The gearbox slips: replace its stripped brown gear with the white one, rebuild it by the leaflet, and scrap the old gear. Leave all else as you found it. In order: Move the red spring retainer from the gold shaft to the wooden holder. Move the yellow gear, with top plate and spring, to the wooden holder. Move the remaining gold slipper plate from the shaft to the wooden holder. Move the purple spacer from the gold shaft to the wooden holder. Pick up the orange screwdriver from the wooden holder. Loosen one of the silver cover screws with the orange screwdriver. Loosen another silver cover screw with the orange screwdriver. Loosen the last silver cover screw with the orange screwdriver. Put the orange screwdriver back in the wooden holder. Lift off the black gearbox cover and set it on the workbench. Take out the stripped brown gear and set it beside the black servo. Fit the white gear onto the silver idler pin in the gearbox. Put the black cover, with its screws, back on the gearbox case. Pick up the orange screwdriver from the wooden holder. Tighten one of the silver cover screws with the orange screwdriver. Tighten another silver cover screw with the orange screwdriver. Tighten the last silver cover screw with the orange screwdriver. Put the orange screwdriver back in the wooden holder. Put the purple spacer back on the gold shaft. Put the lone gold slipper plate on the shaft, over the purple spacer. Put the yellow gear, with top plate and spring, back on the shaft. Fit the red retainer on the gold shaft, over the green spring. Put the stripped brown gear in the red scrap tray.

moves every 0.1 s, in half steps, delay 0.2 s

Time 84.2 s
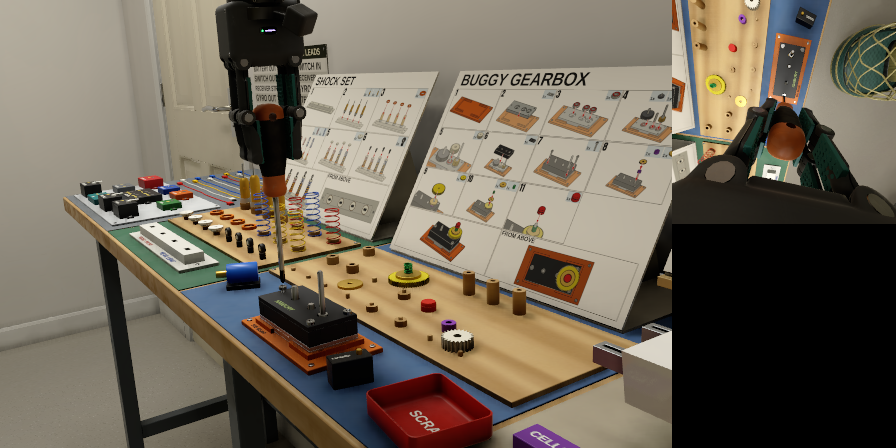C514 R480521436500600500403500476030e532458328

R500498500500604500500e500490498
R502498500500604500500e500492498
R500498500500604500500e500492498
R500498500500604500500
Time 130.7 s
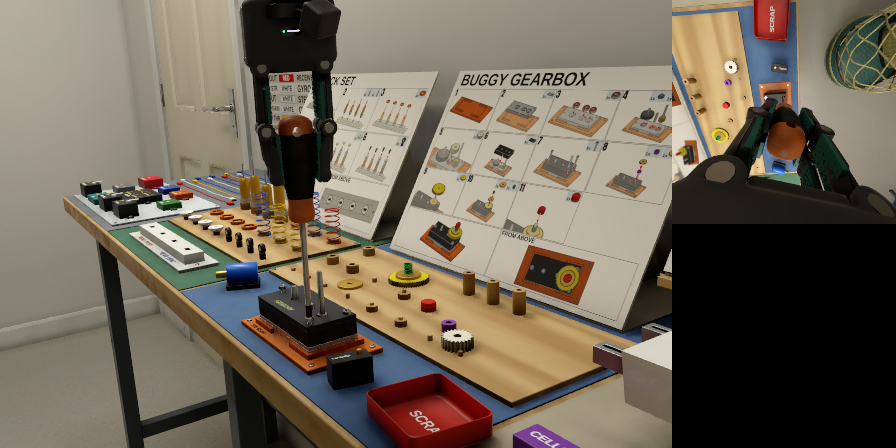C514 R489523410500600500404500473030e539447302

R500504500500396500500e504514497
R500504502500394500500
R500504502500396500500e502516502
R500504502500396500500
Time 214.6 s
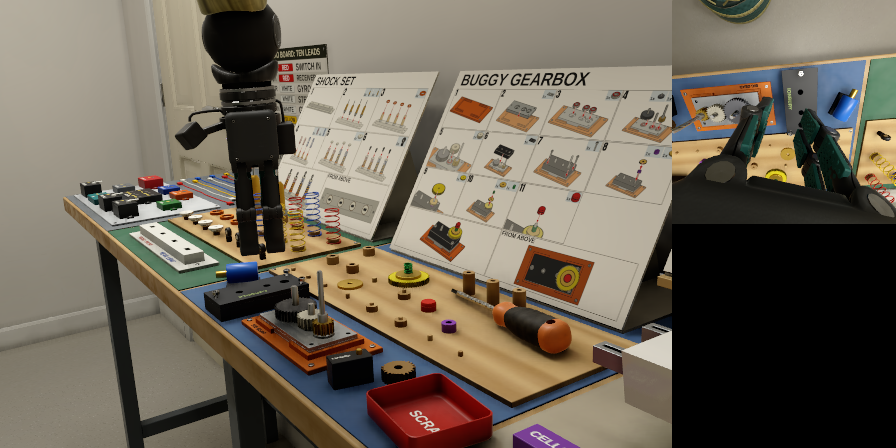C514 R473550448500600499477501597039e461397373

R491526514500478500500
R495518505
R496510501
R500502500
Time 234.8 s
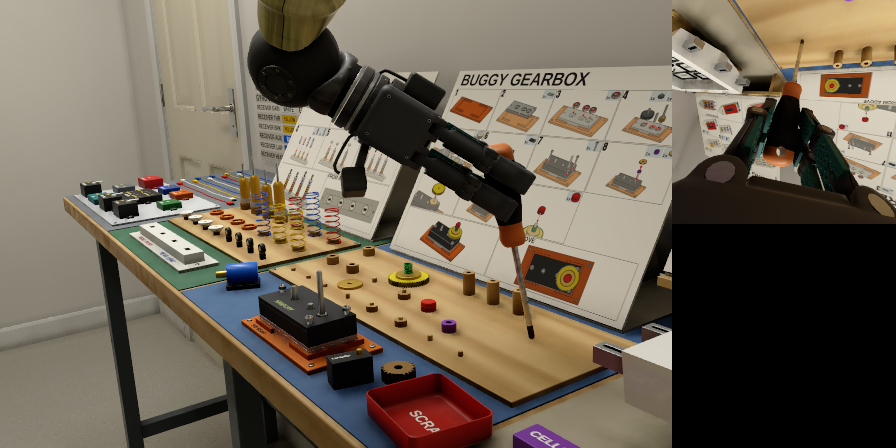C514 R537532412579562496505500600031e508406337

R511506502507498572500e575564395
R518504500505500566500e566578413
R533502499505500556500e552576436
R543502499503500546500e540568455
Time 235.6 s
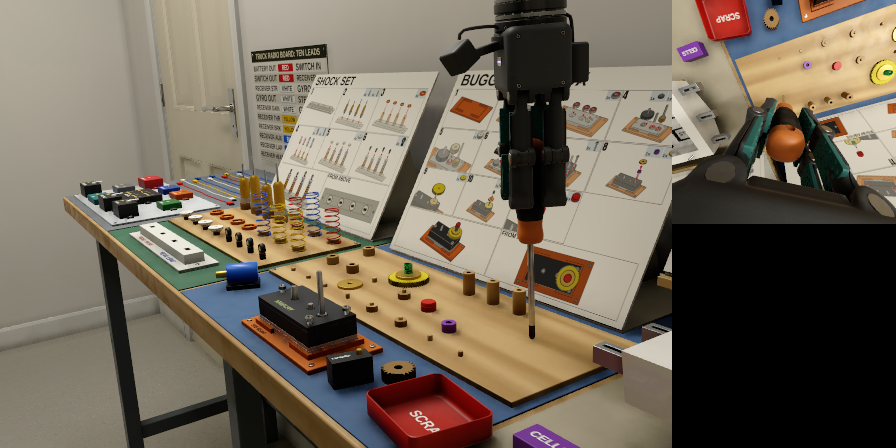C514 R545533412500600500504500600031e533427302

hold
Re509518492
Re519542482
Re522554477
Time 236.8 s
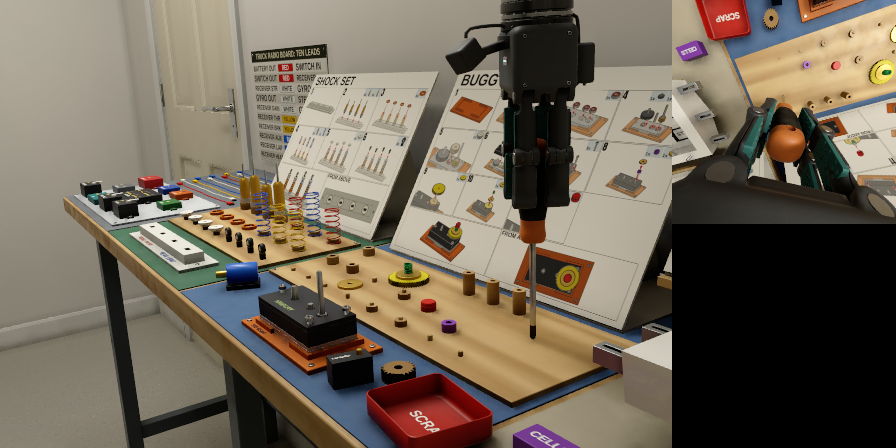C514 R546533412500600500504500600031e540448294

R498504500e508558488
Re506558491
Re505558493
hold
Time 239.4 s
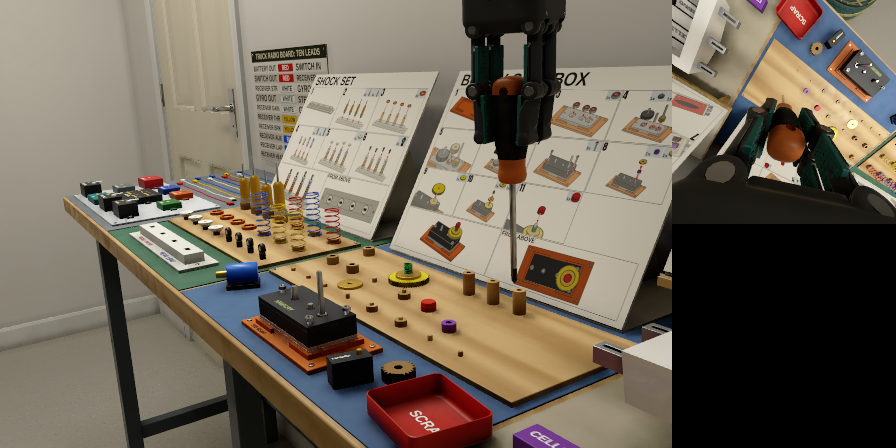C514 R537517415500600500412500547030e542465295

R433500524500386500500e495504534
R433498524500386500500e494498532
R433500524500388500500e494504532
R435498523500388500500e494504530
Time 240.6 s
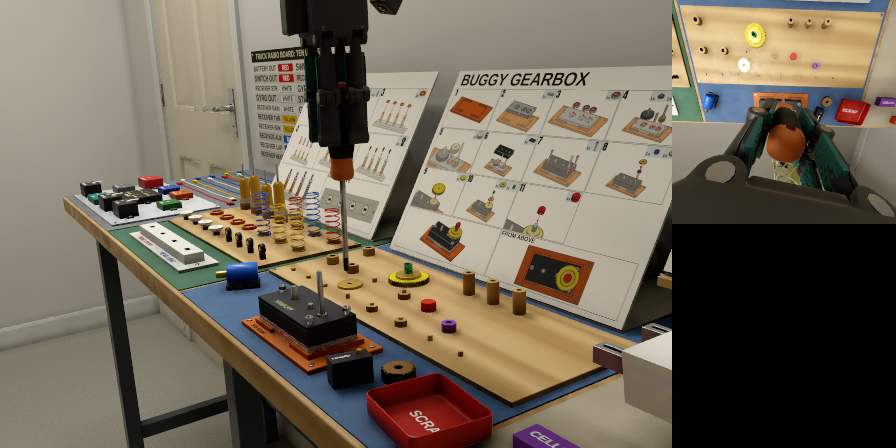C514 R496517430500600500547500412030e537466318

R439502523502392500500e486508540
R454510514502412500500e490512529
R472514504500438500500e496510511
R489512498500468500500
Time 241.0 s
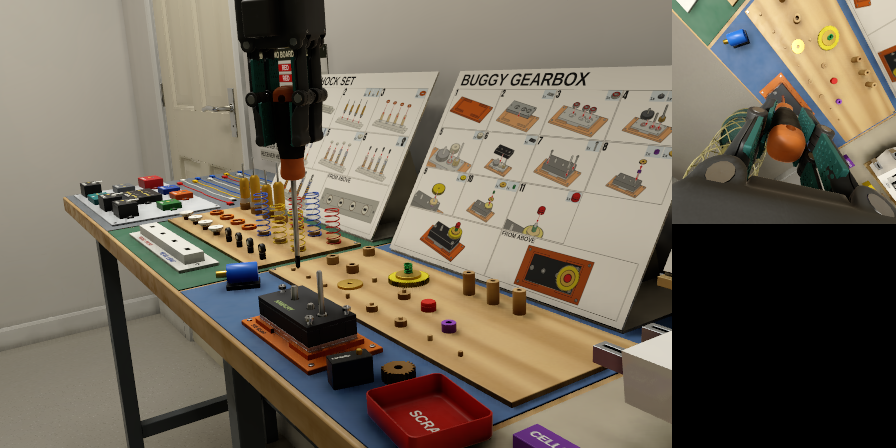C514 R483518435500600500596500473030e534467326

R498506498500490500500
R500500500500498500500
hold
R500500500
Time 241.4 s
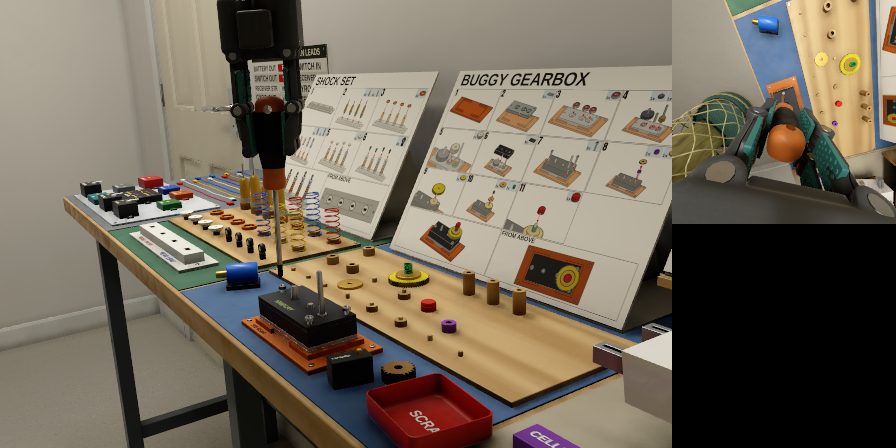C514 R480520434500600500600500494030e534468327

hold
R500500498
hold
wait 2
R499504504
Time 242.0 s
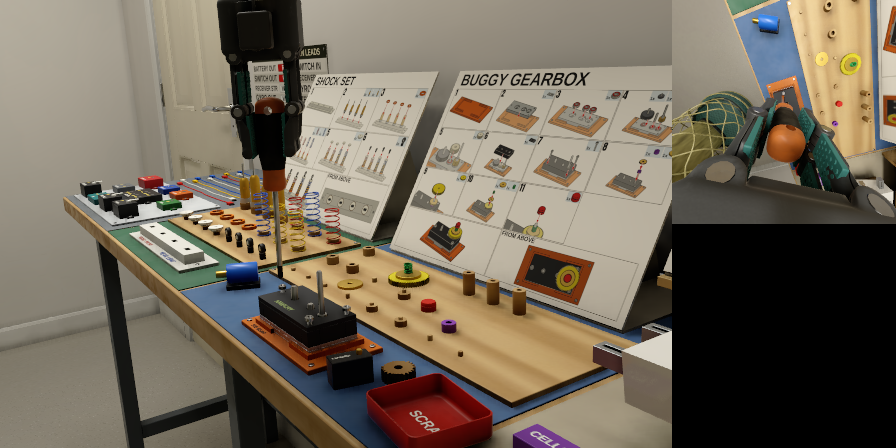C514 R480520434500600500600500494030e534468326

R500510508
R499518506
R498520502500504500500
R498514500500524500500e502512498
R500508498500550500500e502510498
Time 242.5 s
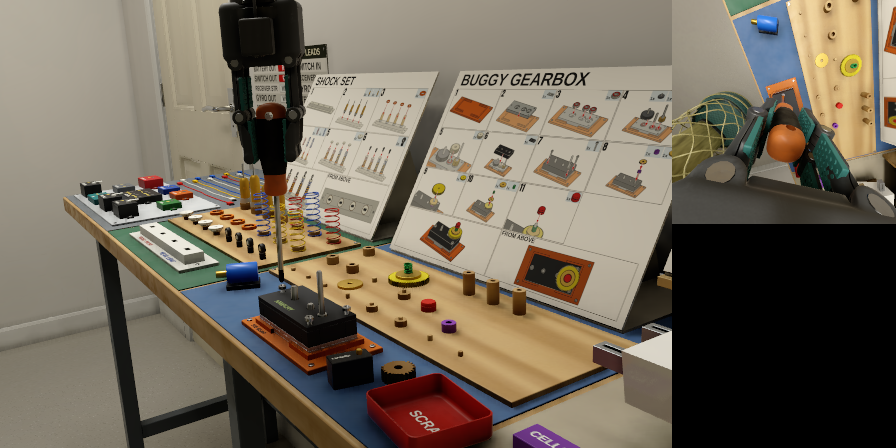C514 R481523435500600500600500494030e533469327

R500508500500576500500e500504500
R500508500500596500500e500502500
R498508498500604500500e500504500
R498508498500604500500e500500500
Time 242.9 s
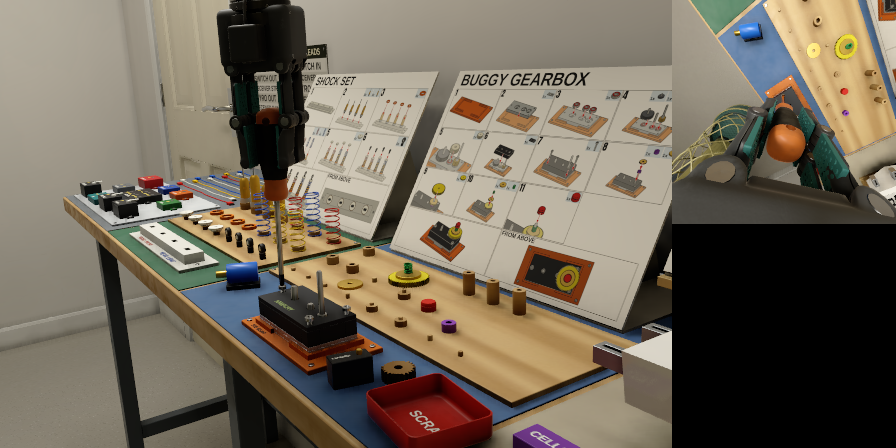C514 R480523435500600500592500461030e534469327

R498508500500604500500e500498500
R498508500500606502500e500502500
R498508500500596502500e500504500
R498506500500556500500
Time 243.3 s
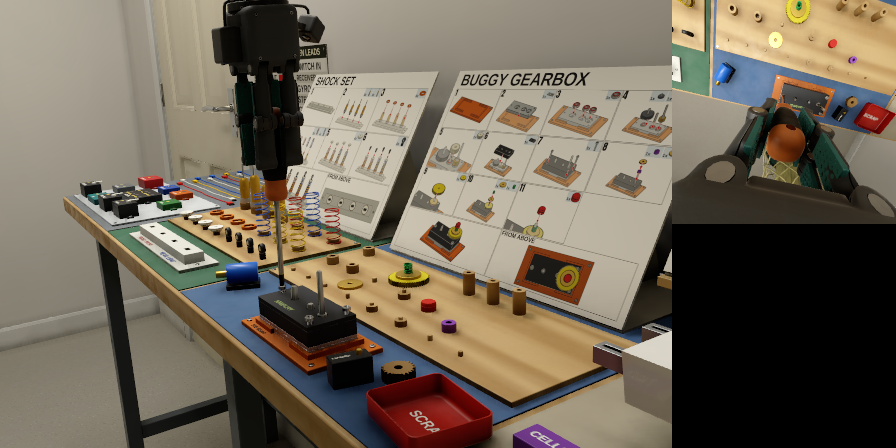C514 R480523435500600500539500408030e534469327

R498506502500520500500
R500506502
hold
R500506500500510500500
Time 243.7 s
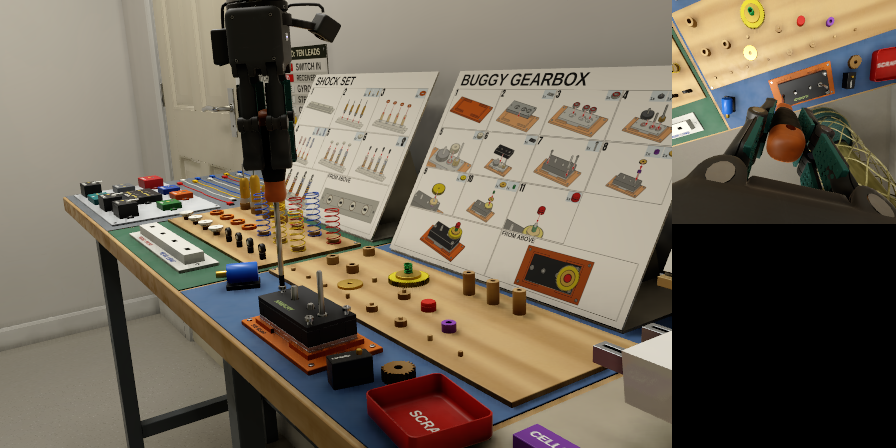C514 R480523435500600500494500400030e533469328

R498506500500546500500e500502500
R498504500500584500500e500502500
R498504500500602500500e500500500
R498504500500606500500e500500500
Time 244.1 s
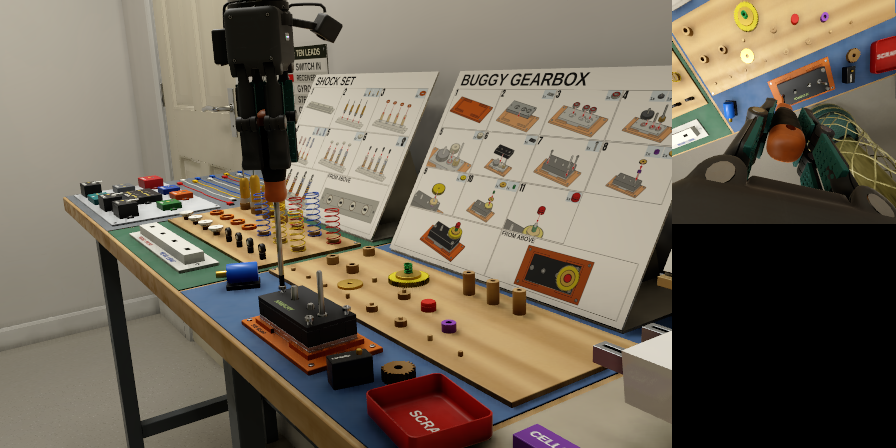C514 R480523435500600500480500402030e533469328

R498504502500604500500e502502498
R498504502500604500500e500500500
R498504502500606500500e500498500
R498504502500604500500e500500500
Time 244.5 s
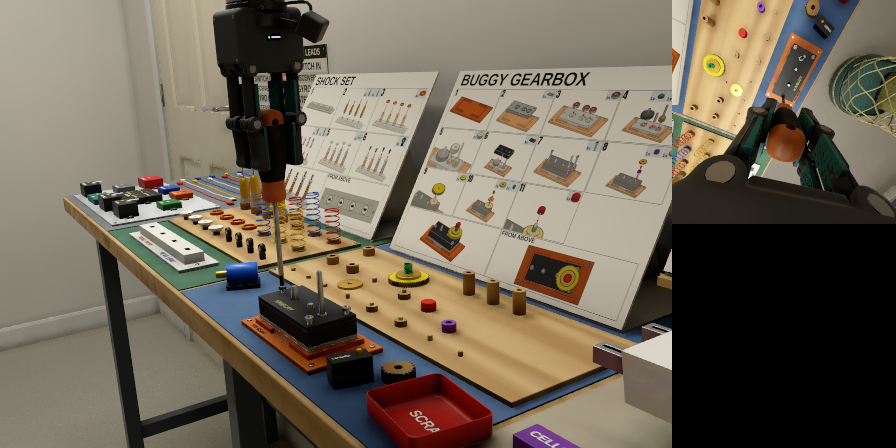C514 R479523435500600500418500443030e533469328

R500504502500604500500e500498500
R500504502500606500500e500498500
R500504502500604500500e500498500
R500504502500604500500e500498500
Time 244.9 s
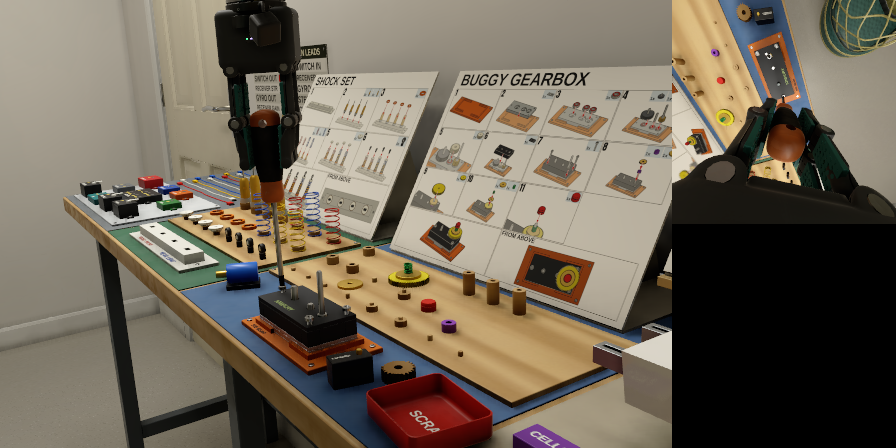C514 R479523436500600500404500528030e533468328

R500504502500606500500e500500500
R500504502500604500500e500498500
R500504502500604500500e500498500
R500504502500596500500e500498500
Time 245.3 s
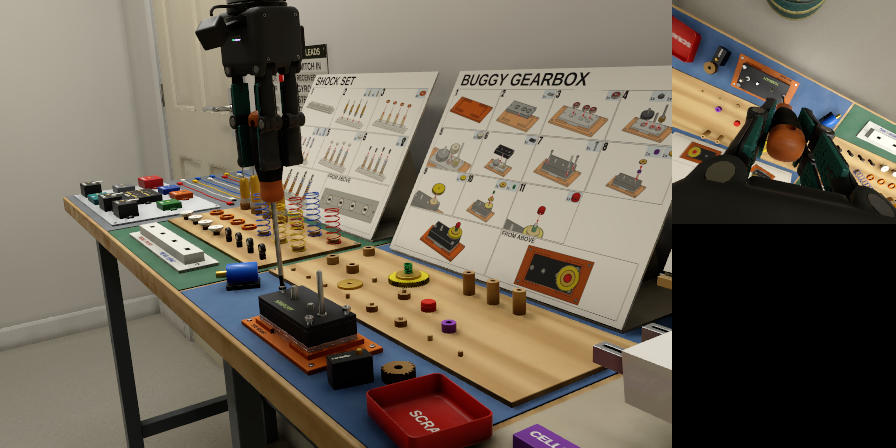C514 R480523436500600500451500587030e533467328

R500504500500562500500
R500502500
R500494500500504500500
R498486500500494500500
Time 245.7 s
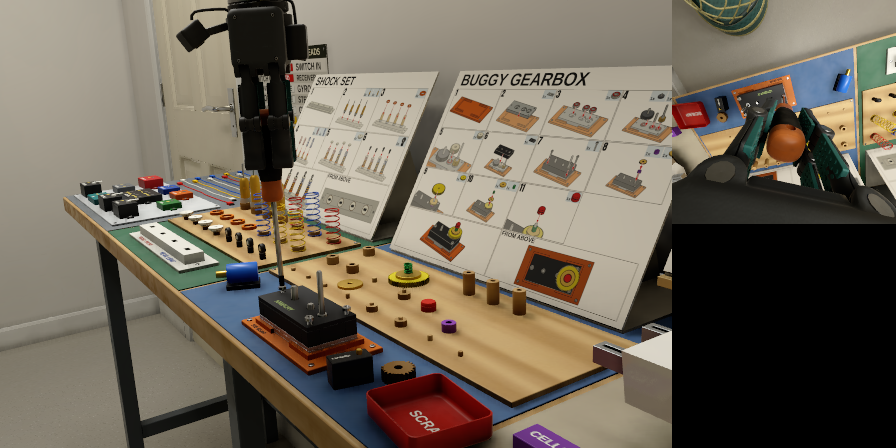C514 R480523436500600500504500600030e533466328

R498486500500456500500e500498500
R496494499500416500500e500504500
R498500498500398500500e502508498
R498498500500396498500e502506498
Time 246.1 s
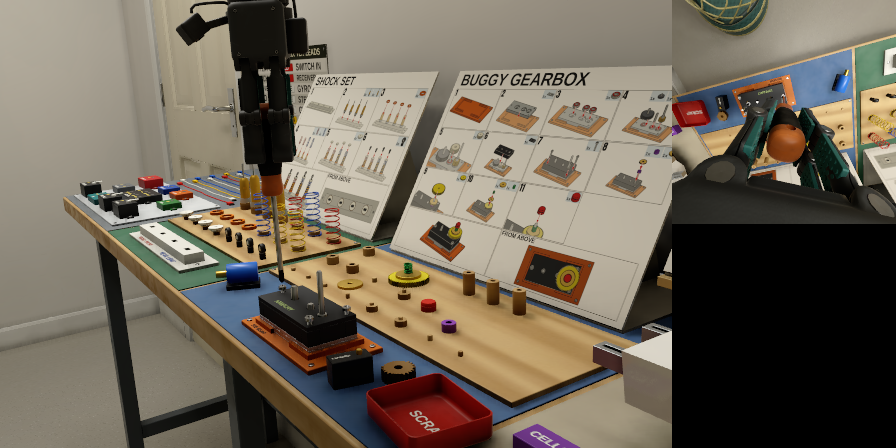C514 R480521436500600500484500599030e533466328

R498498498500396498500e502504498
R498500498500396498500e502504498
R500498498500396500500e500502500
R500500498500396500500e500504500
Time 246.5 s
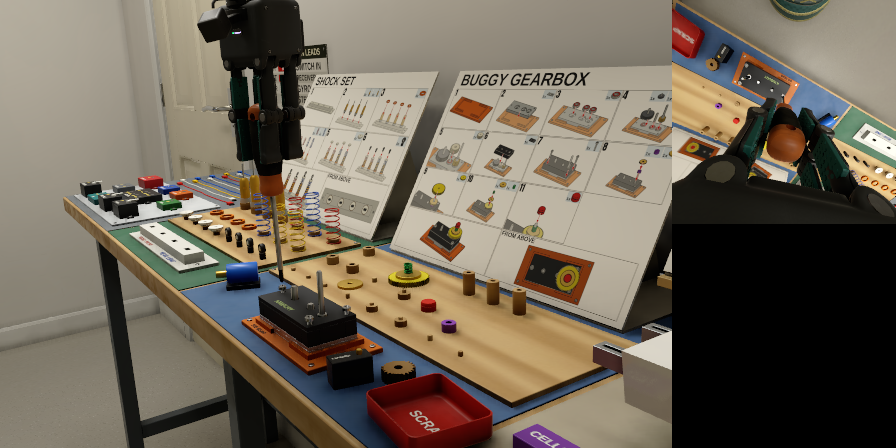C514 R479522436500600500425500566030e533467328

R500500498500398500500e500504500
R500498500500396500500e500500500
R500500498500396498500e500502500
R500500498502396498500e500504500
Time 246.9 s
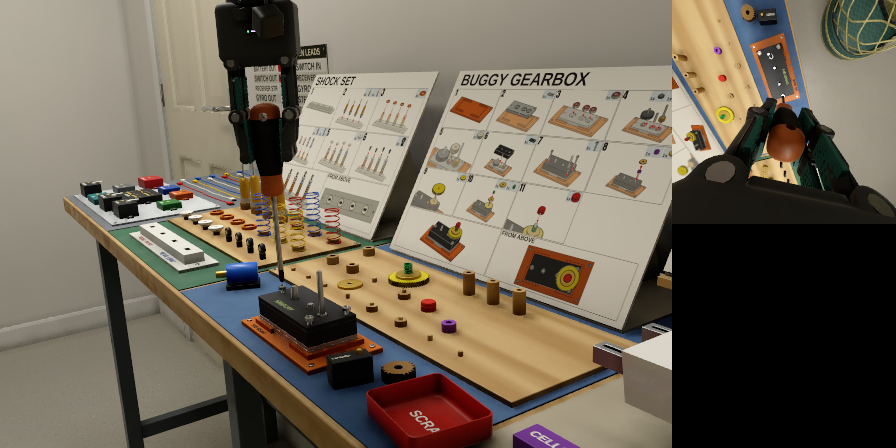C514 R479522435500600500401500485030e533468328

R500500498500396500500e500504500
R502500500500396500500e500502500
R502500500500396500500e500502500
R500500500500396500500e500502500
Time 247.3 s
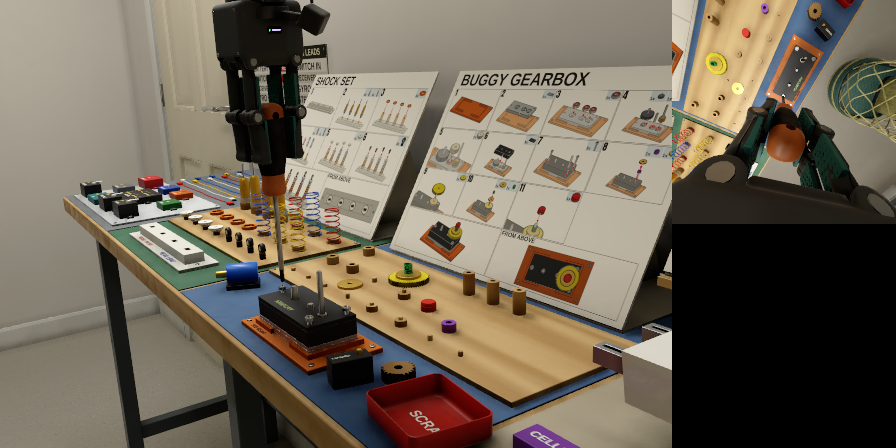C514 R480522435500600500432500426030e533468328

R500500500500396500500e500502500
R500498502502396500500e500502500
R502498502502396500500e500502500
R500500500500394500500e500504500
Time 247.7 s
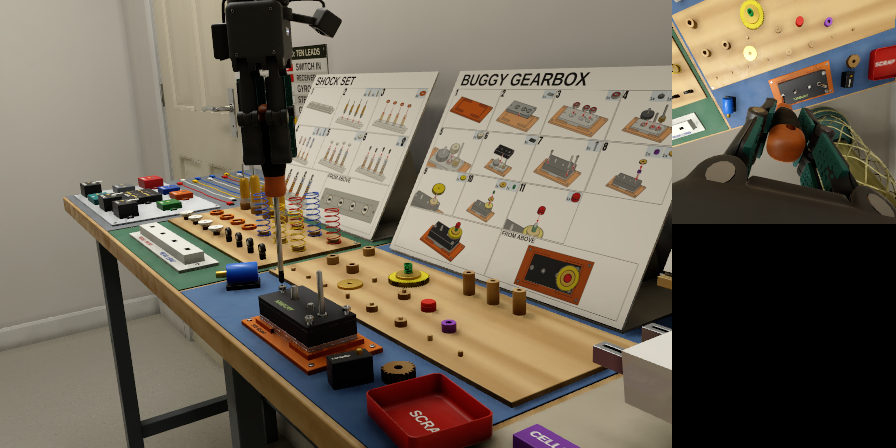C514 R480522435500600500504500400030e533469328

R500500500500396500500e500502500
R500498502500396498500e500500500
R500498502502400498500e500500500
R498498502500414500500
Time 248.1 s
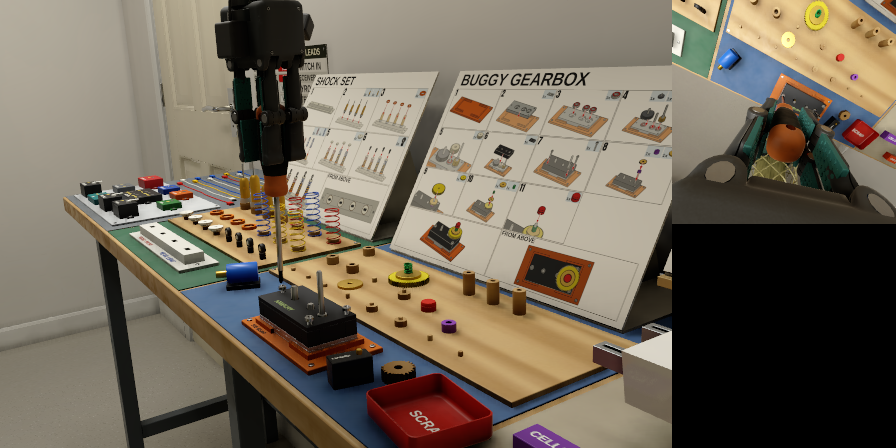C514 R480522435500600500573500432030e533469328

R498500502500434500500e503502504
R498508500500464500500
R500516500500488500500
hold
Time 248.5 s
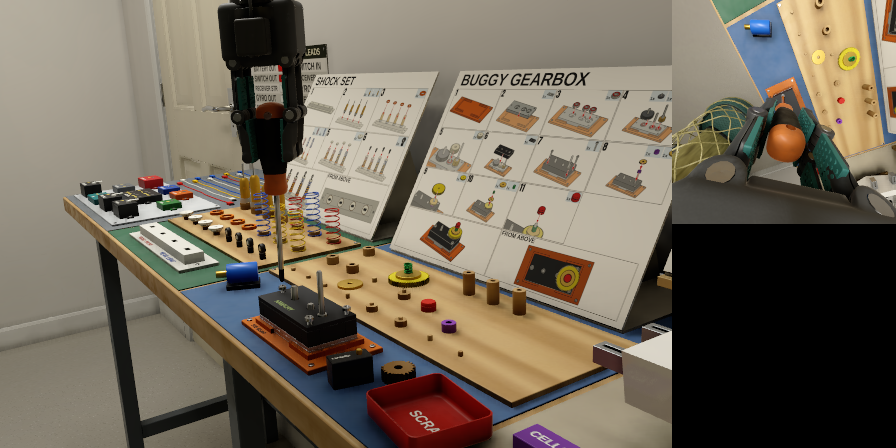C514 R480522436500600500599500489030e533469328

R498504500
R498504500
hold
R500504500500508500500
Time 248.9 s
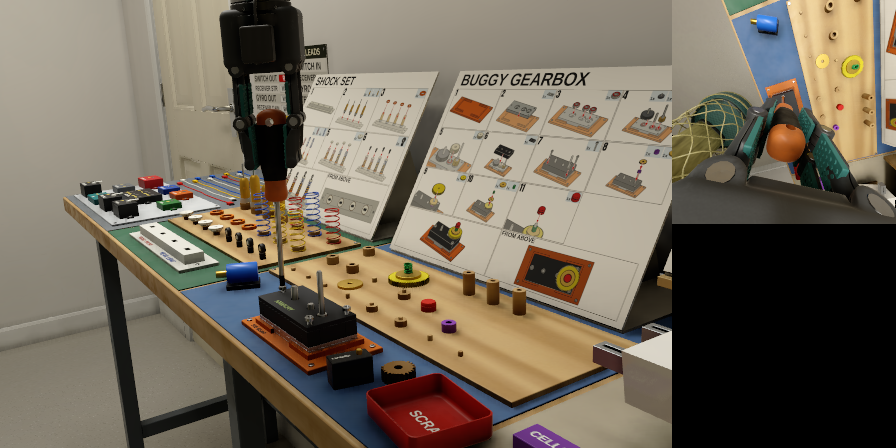C514 R480523436500600500600500494030e533470328

R500504500500544500500e502506498
R500504500500582500500e502508498
R500504500500602500500
R500504498500604500500e500500500
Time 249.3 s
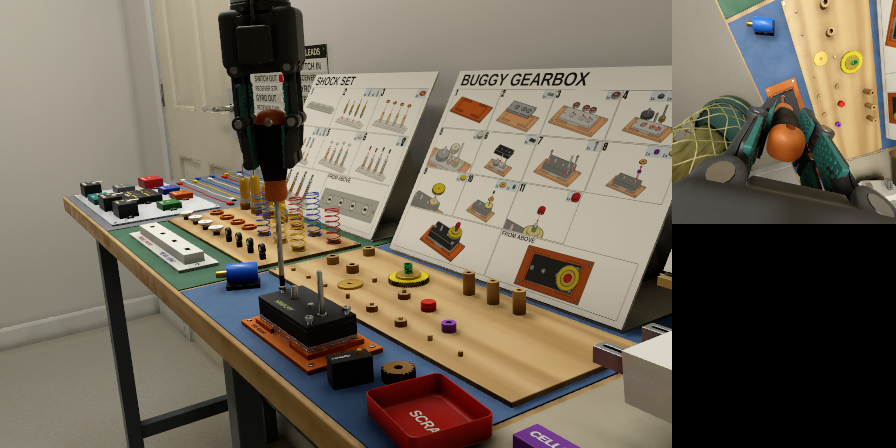C514 R480523436500600500598500481030e533470328

R500504498500604500500e500506500
R500504498500606500500
R498504500500606502500e500502500
R498504500500606500500e500508500
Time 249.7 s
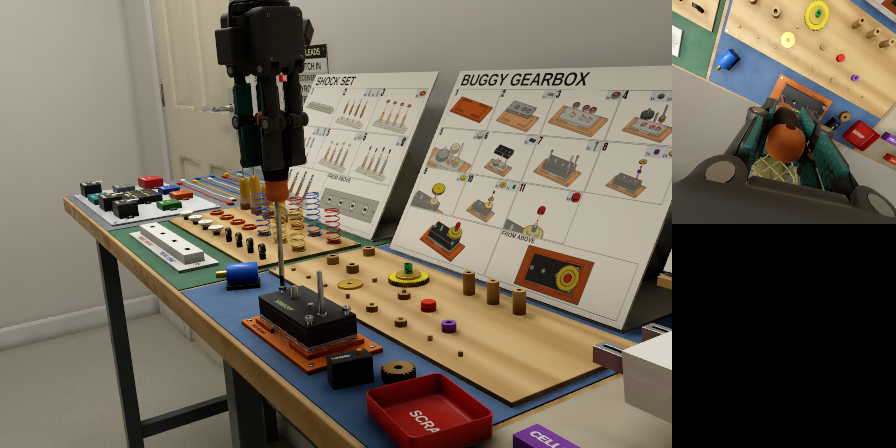C514 R480523435500600500559500419030e533470328

R498504500500606500500
R498504500500606500500e500500500
R498504500500606500500
R498504500500604500500e500502500
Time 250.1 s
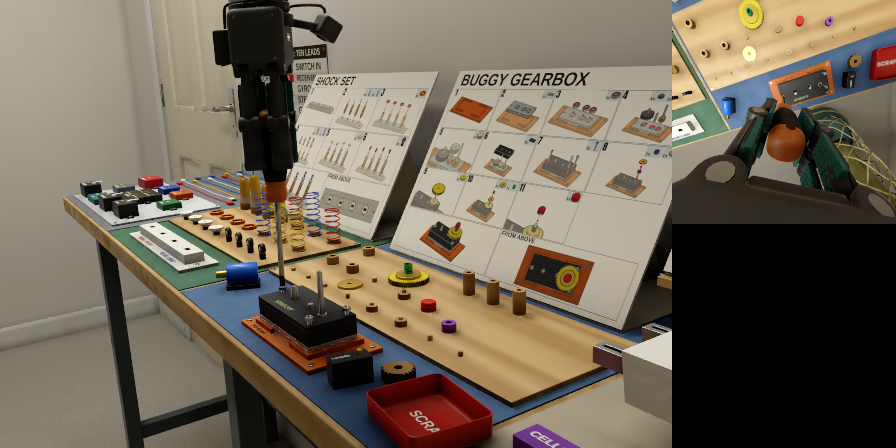C514 R480523435500600500484500401030e533470328

R498504502500604500500e502506498
R498504502500606500500e500502500
R498504502500606500500e500498500
R498504502500604500500e500500500
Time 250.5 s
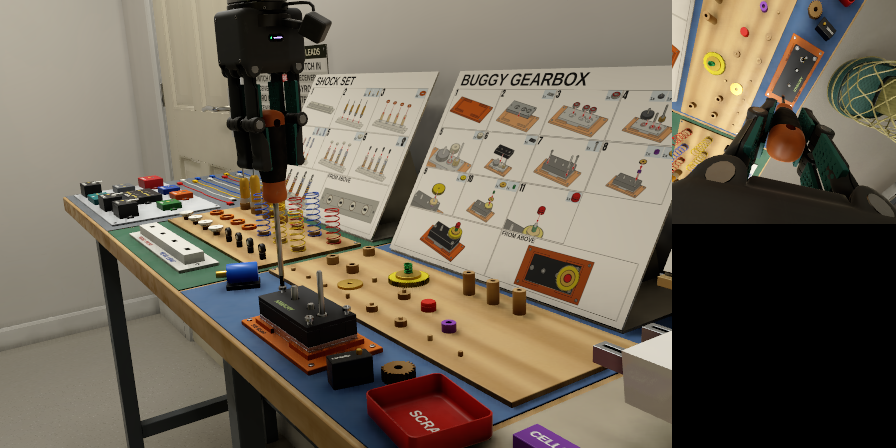C514 R480523435500600500419500441030e533470328

R498504502500604500500e500498500
R498504502500604500500e500500500
R500504502500606500500e500500500
R500504502500604500500e502502498
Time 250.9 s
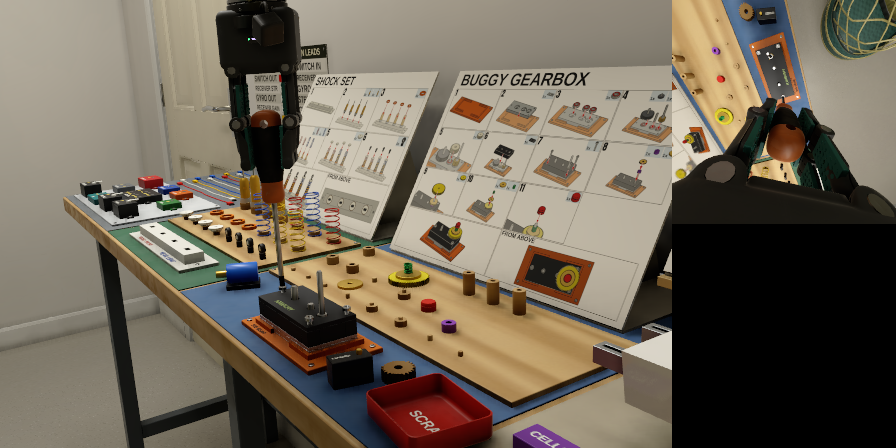C514 R479523436500600500401500515030e533469328

R500504502500604500500e500500500
R500504502500604500500e500500500
R500504502500600500500e500502500
R500504502500586500500
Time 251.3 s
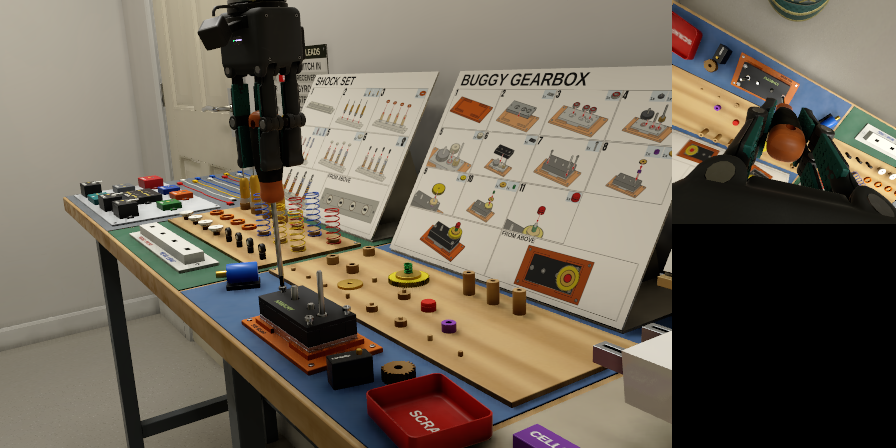C514 R480524436500600500441500580030e533469328

R500502500500566500500e500500500
R500494500502538500500
R500486500500506500500
R500486500500458500500e500498500
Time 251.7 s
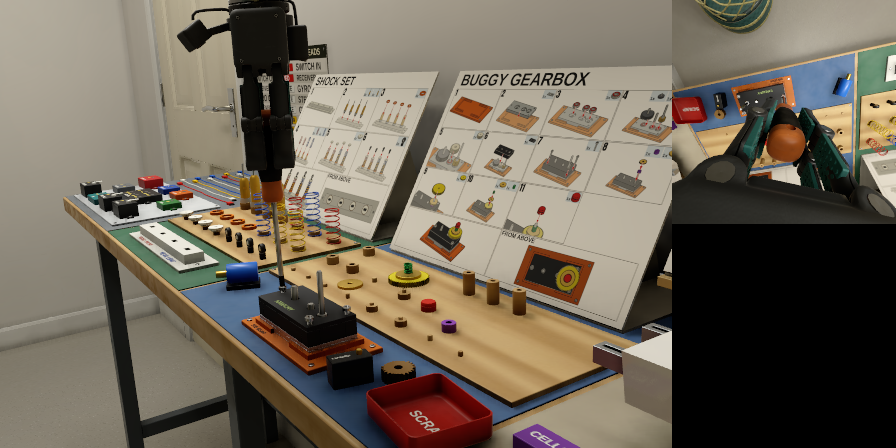C514 R480524436500600500504500600030e533469328

R496494499500418498500e500500500
R496500499500398498500e500500500
R498500500500394500500e500500500
R500498500500396500500e502506498
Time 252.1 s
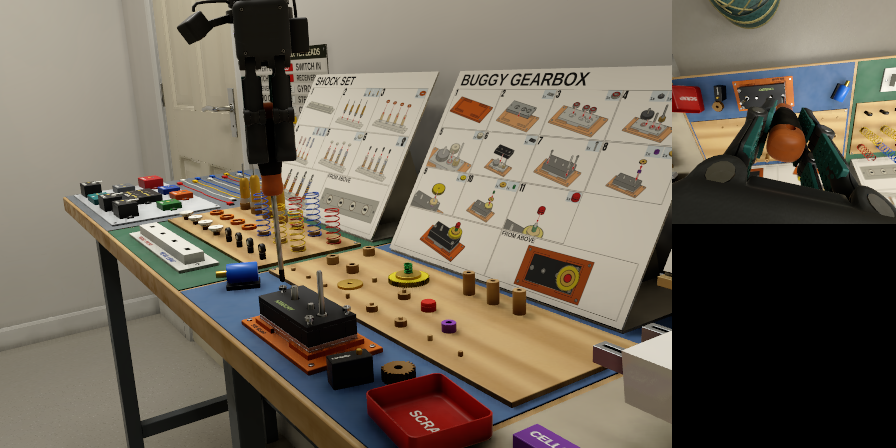C514 R480522436500600500475500597030e533468328

R500500498500398500500
R497500496500398500500e500502500
R498498498500396500500e500506500
R500500498502394500500e500506500
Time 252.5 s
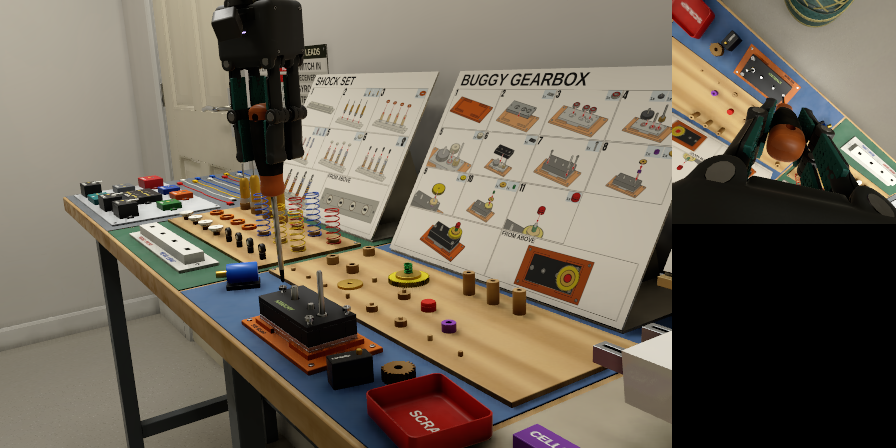C514 R480522436500600500410500543030e533469328

R500498500502396500500e500500500
R500498498500396498500e500502500
R500500498500396498500
R502500500500396500500e500502500
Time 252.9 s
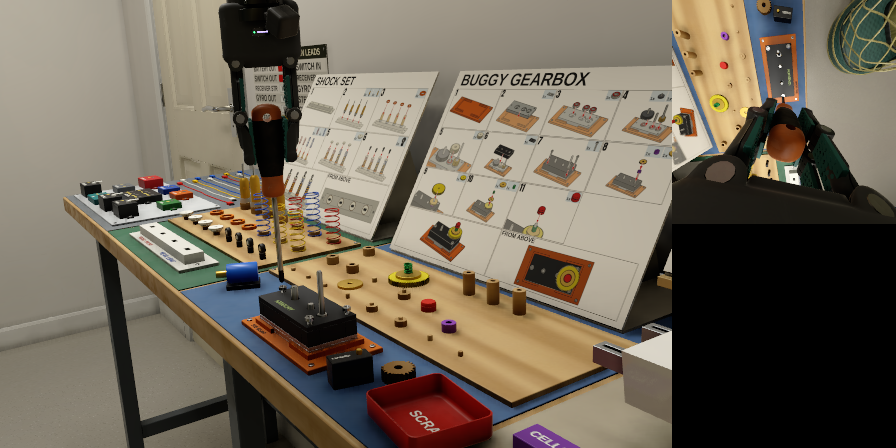C514 R480522436500600500403500476030e533469328

R502496500500396500500e500504500
R502500498500396500500e500506500
R502500500502396500500e500502500
R502498502502396500500e500500498
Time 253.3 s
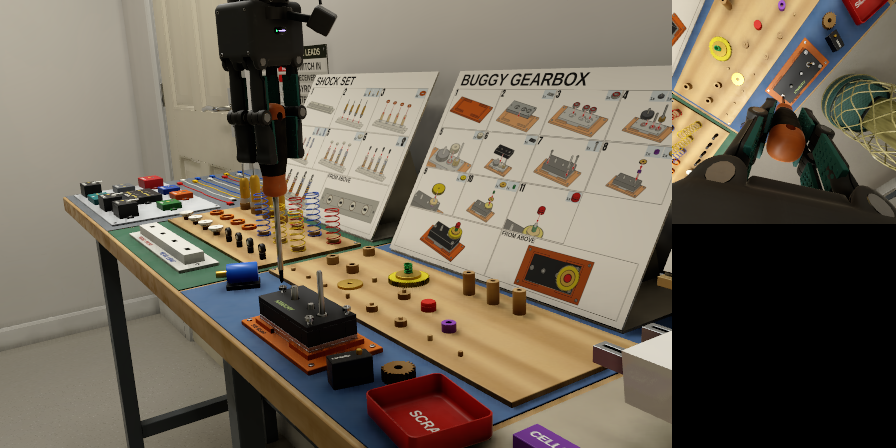C514 R480522435500600500457500410030e533470328

R500500500500396498500e500500500
R500502500500396498500e500502500
R500496502500398500500e500496500
R500502500500396500500e500502500
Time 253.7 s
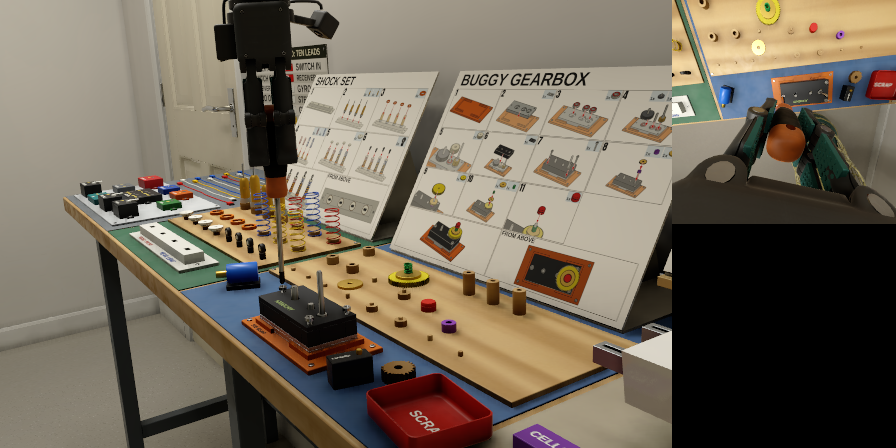C514 R480522435500600500524500403030e533471328

R500498502500396500500e500502500
R500498502500398500500e500502500
R498500502500416500500
R498500502502434500500
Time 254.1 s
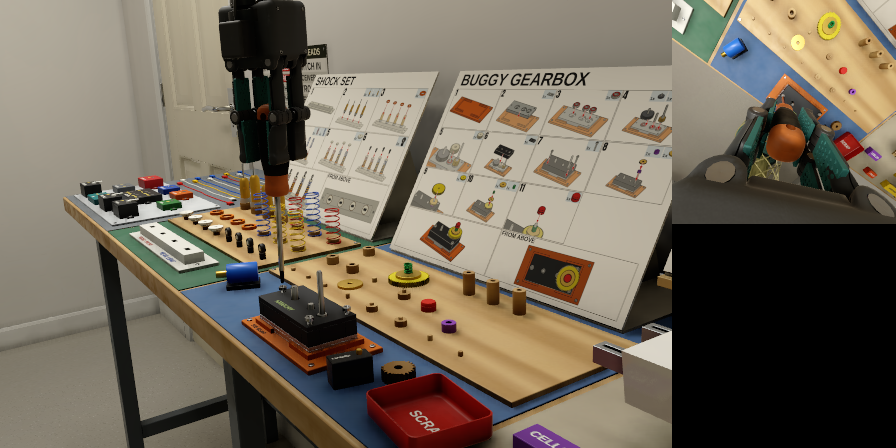C514 R481522436500600500585500447030e533470328

R498508500500462500500e502510502
R498512500
R500512500
hold
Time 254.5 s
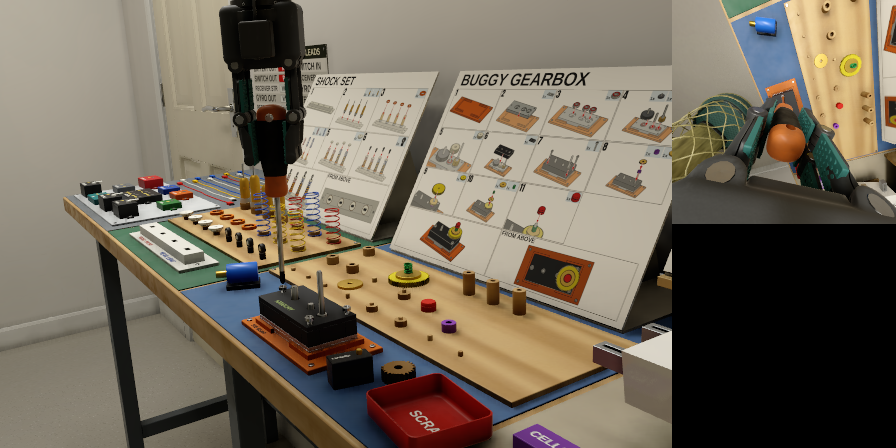C514 R481523436500600500600500494030e533470328

hold
hold
R500504500500544500500e500502500
R500504500500588500500e500502500
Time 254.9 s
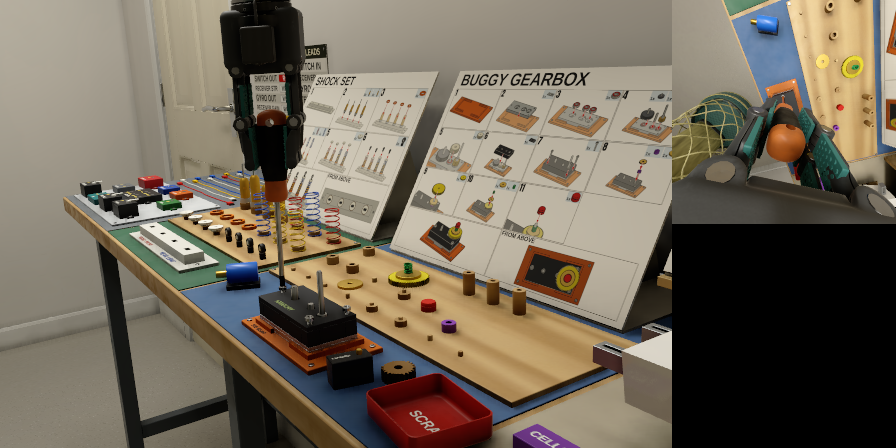C514 R481524436500600500600500494030e533471328

R500504500500604500500e500502500
R500504498500606500500e500504500
R498504498500606500500
R498504498500606500500e500498500
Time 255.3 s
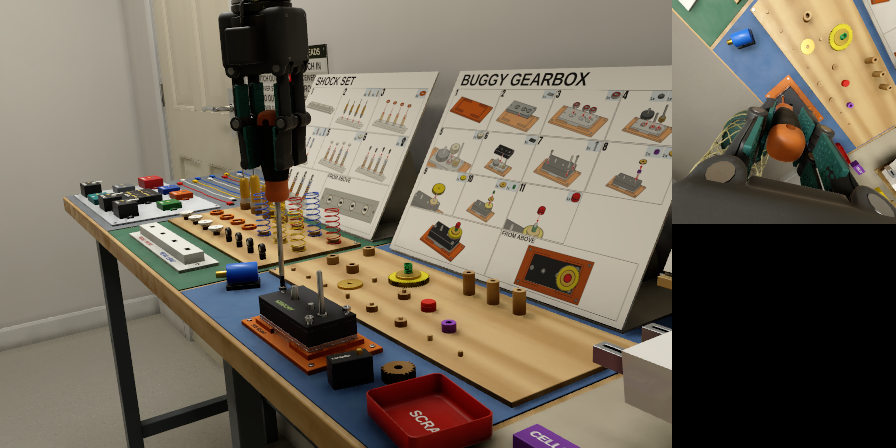C514 R481524436500600500585500447030e533471328

R498504498500606500500e500504500
R498504500500606502500e500506500
R498504500500606502500e500504500
R498504500500606502500e500504500
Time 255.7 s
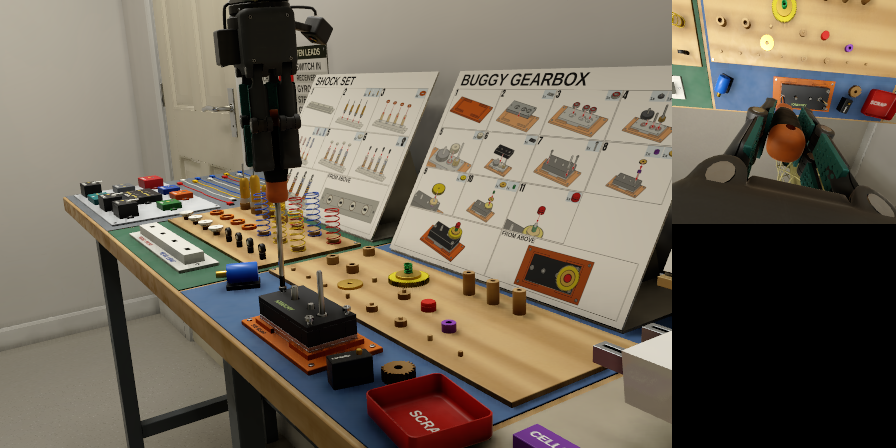C514 R480524435500600500514500401030e533471328

R498504500500606500500e500502500
R498504500500606500500e500500500
R498504502500606502500e500502500
R498504502500606502500e500504500
